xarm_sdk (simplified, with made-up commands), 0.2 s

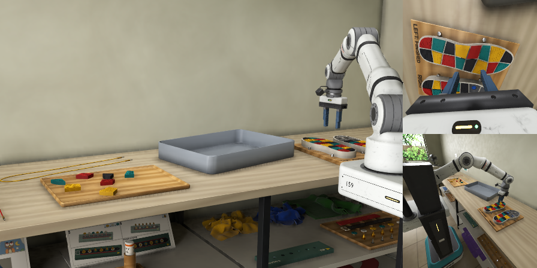R -275 -613 127, 0 -1 -100, 20 -98 1, 50. Base. Camera 1234 1016 492, -47 -86 -19, -88 47 1
arm.set_servo_cartesian([-275.2, -613.1, 127.0, 179.7, 0.2, 11.3])
arm.set_gripper_position(389)
base.move(0.0, 0.0, 0.0)

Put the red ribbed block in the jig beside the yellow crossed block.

arm.set_servo_cartesian([-274.4, -613.0, 127.1, 179.7, 0.3, 11.3])
base.move(24.3, 0.0, 0.0)
